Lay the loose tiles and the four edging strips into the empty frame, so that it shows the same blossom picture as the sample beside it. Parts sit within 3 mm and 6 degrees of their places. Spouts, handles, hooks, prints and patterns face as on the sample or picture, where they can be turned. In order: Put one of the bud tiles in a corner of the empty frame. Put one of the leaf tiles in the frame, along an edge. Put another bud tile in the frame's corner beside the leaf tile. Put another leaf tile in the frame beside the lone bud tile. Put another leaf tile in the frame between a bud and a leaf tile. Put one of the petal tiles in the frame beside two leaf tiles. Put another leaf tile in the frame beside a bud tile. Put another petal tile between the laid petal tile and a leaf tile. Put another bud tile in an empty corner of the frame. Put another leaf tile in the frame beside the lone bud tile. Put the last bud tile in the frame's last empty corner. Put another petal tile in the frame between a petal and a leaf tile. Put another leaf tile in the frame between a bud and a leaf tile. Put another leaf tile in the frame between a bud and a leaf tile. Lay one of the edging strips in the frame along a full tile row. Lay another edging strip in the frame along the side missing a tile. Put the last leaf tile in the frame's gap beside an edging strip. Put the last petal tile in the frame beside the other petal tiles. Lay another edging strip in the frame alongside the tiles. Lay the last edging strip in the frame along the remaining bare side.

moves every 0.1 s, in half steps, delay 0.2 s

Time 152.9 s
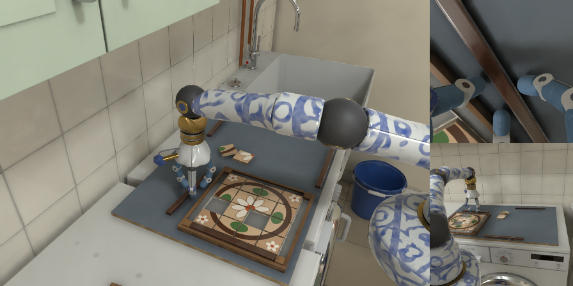C533 R490653432501600500504500600034t500475647i522513647m478513647e559580391

Rt500504500i495497500m505497500
Rt500503499i496498498m504498498
R502502499t500503499i495497498m504498498
Rt500504499i494496498m504498498
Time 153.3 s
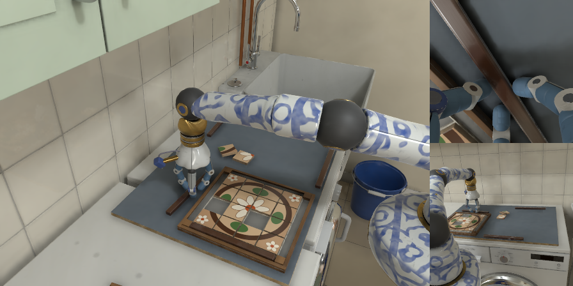C533 R490654433501600500505500600023t500481647i518511648m484509647e559581391

Rt500504499
hold
R500496500
R500492500
R500484500i494497497
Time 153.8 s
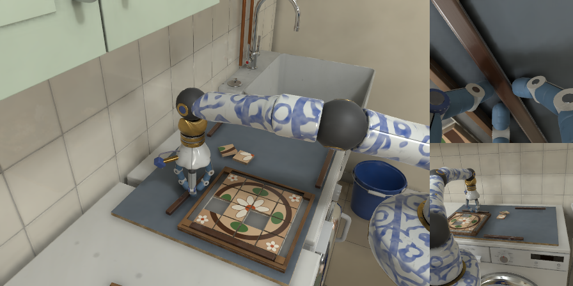C533 R490654432501600500505500600019t500484646i518510647m486508646e559581391

R505476497
R526466484497494495500
R549460473494488490500
R555478467492486486500
